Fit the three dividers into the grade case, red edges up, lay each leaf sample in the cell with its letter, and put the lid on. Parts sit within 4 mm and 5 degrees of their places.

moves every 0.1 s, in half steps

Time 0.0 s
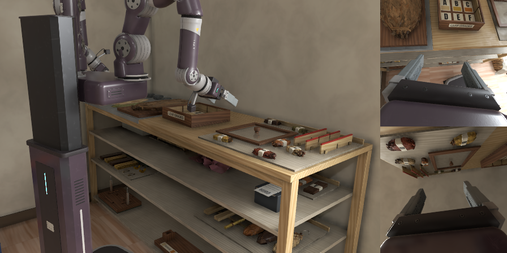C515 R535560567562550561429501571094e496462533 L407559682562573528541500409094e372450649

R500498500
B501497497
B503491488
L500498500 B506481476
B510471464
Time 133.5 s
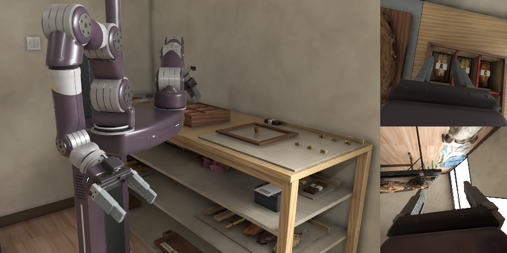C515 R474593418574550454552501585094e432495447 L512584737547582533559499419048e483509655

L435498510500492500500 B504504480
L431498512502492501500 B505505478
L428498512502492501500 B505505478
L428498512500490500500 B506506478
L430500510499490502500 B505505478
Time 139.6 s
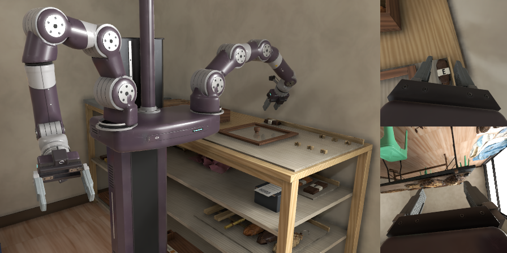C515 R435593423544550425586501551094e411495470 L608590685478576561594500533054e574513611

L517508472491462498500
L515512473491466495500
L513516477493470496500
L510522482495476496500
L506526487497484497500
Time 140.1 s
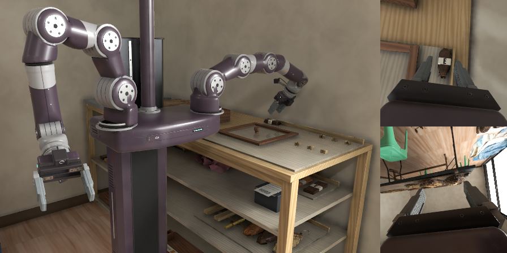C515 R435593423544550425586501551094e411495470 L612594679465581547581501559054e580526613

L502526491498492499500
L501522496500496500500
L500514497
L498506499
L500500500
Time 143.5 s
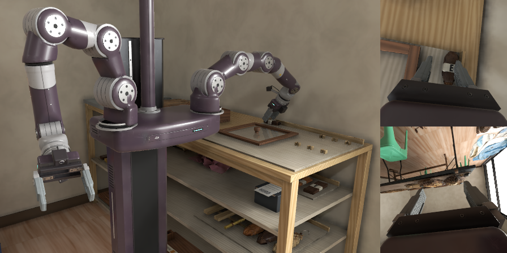C515 R435593423544550425586501551094e411495470 L605603680468582547579496562055e577524614

L482500484
L481500486
L482500487
hold
hold
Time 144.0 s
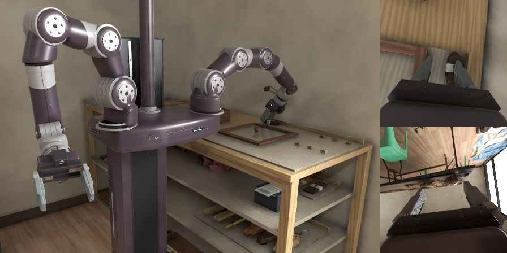C515 R435593423544550425586501551094e411495470 L602603678468582547579496562054e575520613

hold
L497502497
hold
L492502493
L488502489
L485502487
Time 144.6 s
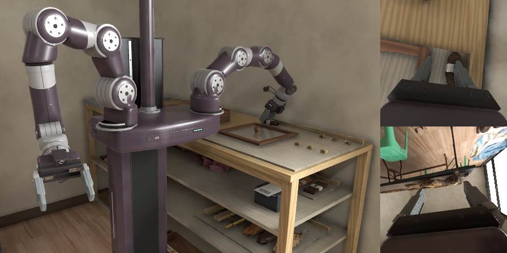C515 R435593423544550425586501551094e411495470 L601603676468582547579495562055e575518613

L485502490
L490502494
hold
L497502497
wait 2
L497496497
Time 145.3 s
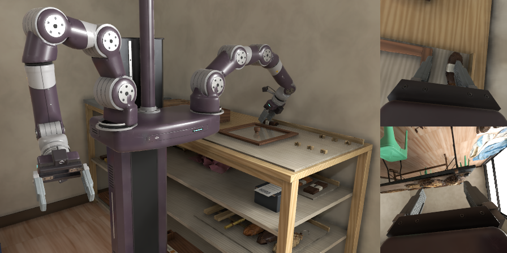C515 R435593423544550425586501551094e411495470 L599603676468582547579496562055e574517612

L500488500
L509478505499500504500
L518470510499500504500
L525472514499500504500
L528478517499500504500
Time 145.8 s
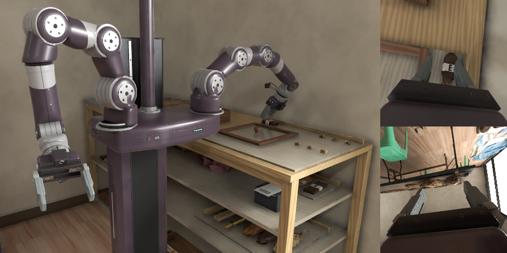C515 R435593423544550425586501551094e411495470 L602598677465582546579499562054e576518613

L521486513497500503500
L513492506499500502500
hold
hold
hold
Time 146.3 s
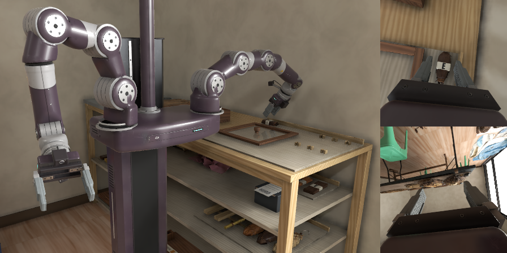C515 R435593423544550425586501551094e411495470 L606597679464582545579501562054e577522614

L502502501500502500500
L504510501
L506522502500502500500
L507530504500504500500
L504536501
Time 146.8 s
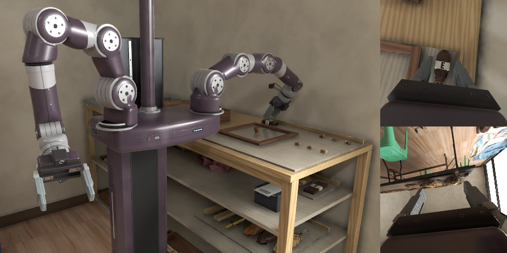C515 R435593423544550425586501551094e411495470 L607601680464582545580501560054e578526614

L503536500
L501526498
L498514499
L498504499
hold
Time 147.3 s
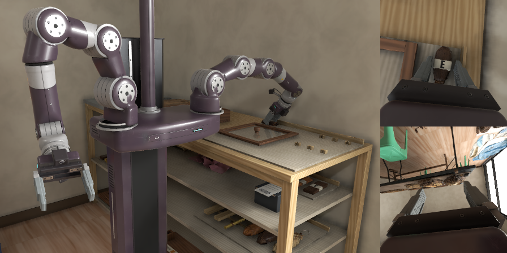C515 R435593423544550425586501551094e411495470 L607607680465582546580501560054e579531615

hold
L498498499500500500477
hold
hold
hold
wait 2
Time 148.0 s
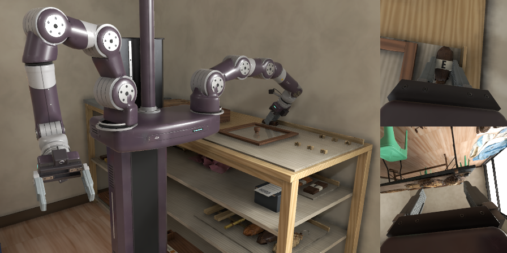C515 R435593423544550425586501551094e411495470 L607607680465582546580501560039e579531615

L500482497
L500462497
L498436499
L498416499
L498406499
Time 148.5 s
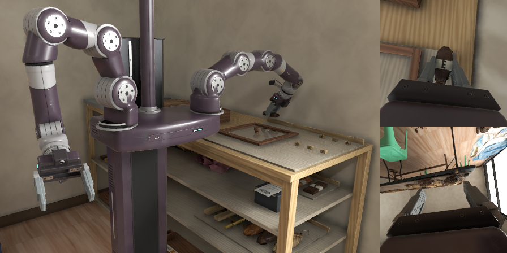C515 R435593423544550425586501551094e411495470 L607593680465582546580501560039e578523614

L498414499
L498438499
L498462499
hold
L498494499
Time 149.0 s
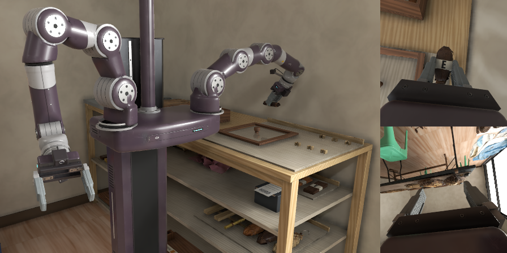C515 R435593423544550425586501551094e411495470 L607582680465582546580501560039e576516613

hold
hold
B499499503
B494497514
B488494529
B481491543
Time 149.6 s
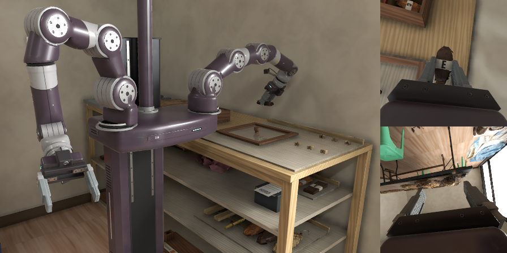C515 R439593423548550428583501556094e412495468 L597582689462581544577501564039e571516618

B476489555
B472486565
B470484573
B468484576
B468484576
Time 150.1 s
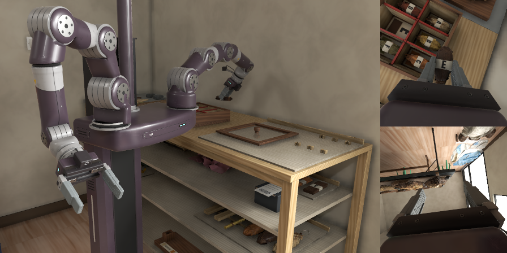C515 R455593425564550442567501574094e417495462 L543582722453582533559501581039e538515645

B470484572
B473486565
B477489555
B482491542
L505498497502500501500 B489494528
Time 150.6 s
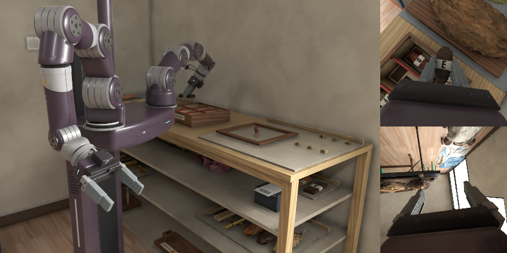C515 R467593429575550456551501586094e424495458 L494582738447582523541501591039e502516663

hold
hold
hold
hold
hold
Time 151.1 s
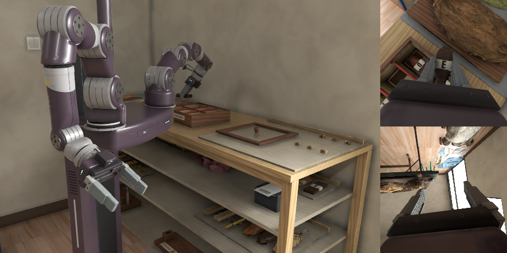C515 R468593429575550456550501587094e424495458 L492582738447581523540501591039e498515664

hold
hold
hold
L497496503502504501500
L493492508502508504500
L487484515503514505500
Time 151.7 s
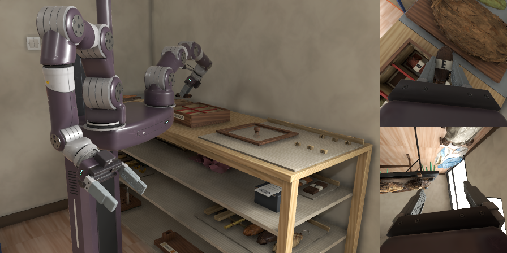C515 R468593429575550456550501587094e424495458 L492581739446581525543501590039e498515663

L482480524505520507500
L477474533508526509500
L475472537509532514500
L478468537511536512500
L481470534511538509500
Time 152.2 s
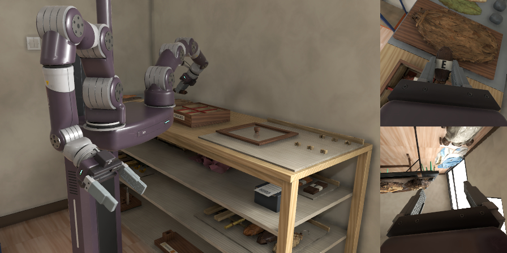C515 R468593429575550456550501587094e424495458 L486576747448574542563501577039e495510662

L485472529511538509500
L489474525511538509500
L494476519509540505500
L498478514507540504500
L503482505506540502500
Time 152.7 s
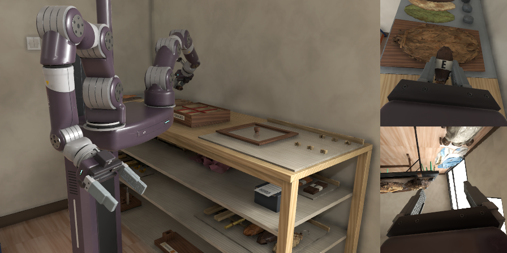C515 R468593429575550456550501587094e424495458 L483570754462567564586500551039e489501657

L507488501504538501500
L511492494503540500500
L512494489502540501500
L515496483500540500500
L517498478497540500500
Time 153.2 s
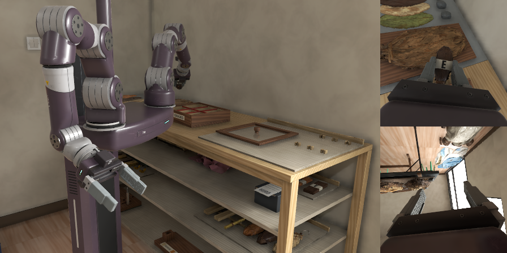C515 R468593429575550456550501587094e424495458 L486568752486565575598500518039e482494651

L519502472496540499500
L519504469496540499500
L520508462494540500500
L520510456493538502500
L519514451492538501500
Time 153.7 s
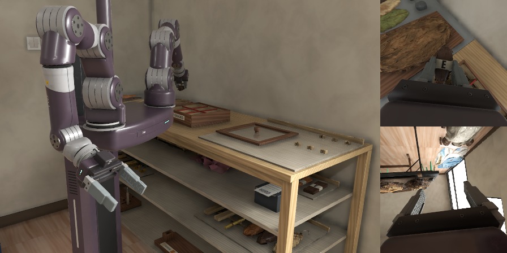C515 R468593429575550456550501587094e424495458 L491570744513568572598500483039e477490646

L521516446490538502500
L520516441489540504500
L520518435489540504500
L518520431489538504500
L518520425489538506500
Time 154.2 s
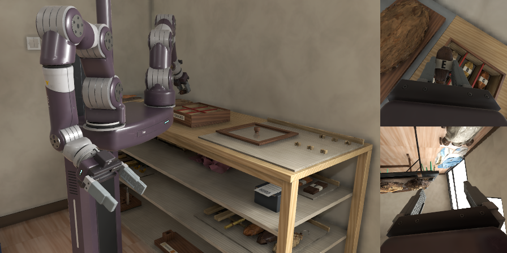C515 R468593429575550456550501587094e424495458 L496574728534574558587500450039e474486643

L515522420491538508500
L514522417491538508500
L513526418491536508500
L511530427491532508500
L509534444495524506500
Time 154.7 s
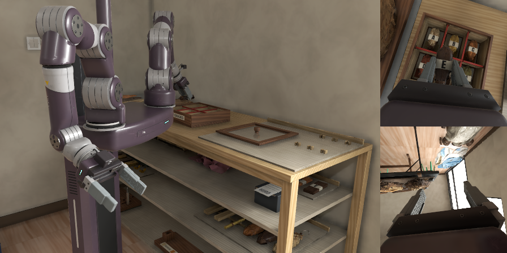C515 R468593429575550456550501587094e424495458 L500580708544580540566500425039e472483638

L506534460496518505500
L504532477497510503500
L502526489499504502500
L501518496
L500508500
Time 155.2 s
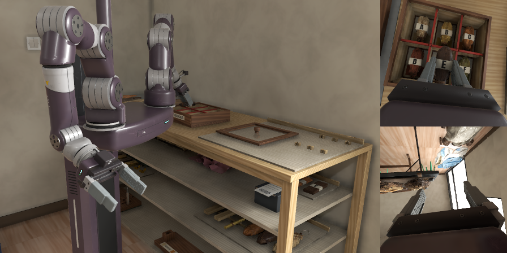C515 R468593429575550456550501587094e424495458 L501588702546582534560500420039e472486639

L500504500
hold
hold
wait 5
L499502502
L499508502
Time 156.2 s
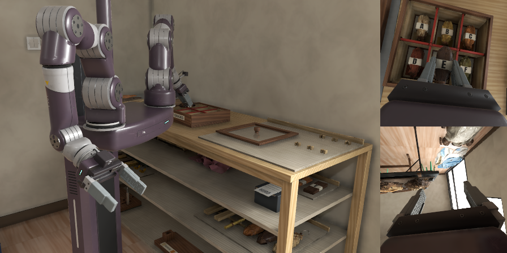C515 R468593429575550456550501587094e424495458 L501589702546582534560500420039e472486640

L499520502
L497530503498500499500
L499540502
L500544500500500500500
L500544500
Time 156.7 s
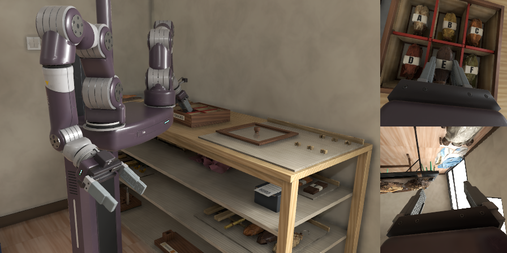C515 R468593429575550456550501587094e424495458 L500598703546582533559499420039e472492644

L498540499
L500532497
L501522498
L501512498
L501506498
